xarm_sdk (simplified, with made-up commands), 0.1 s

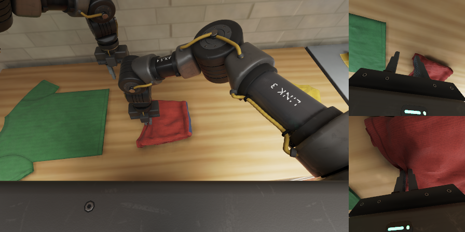R 444 113 15, 0 0 -100, 11 -99 0, 9. L 601 225 132, -11 -1 -99, 11 -99 0, 39. Base. Head 0 60. Camera 116 0 640, 50 0 -87, 0 -100 0
right.set_servo_cartesian([443.9, 112.9, 15.3, 179.9, 0.0, 6.4])
right.set_gripper_position(66)
left.set_servo_cartesian([600.6, 225.4, 132.0, -180.0, 6.1, 6.1])
left.set_gripper_position(303)
base.move(0.0, 0.0, 0.0)
head.move(0.0, 60.3)

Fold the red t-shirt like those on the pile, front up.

right.set_servo_cartesian([445.0, 110.8, 13.2, 179.8, -0.2, 5.9])
right.set_gripper_position(44)
left.set_servo_cartesian([600.9, 225.4, 131.7, -180.0, 6.2, 6.1])
head.move(-0.2, 60.2)
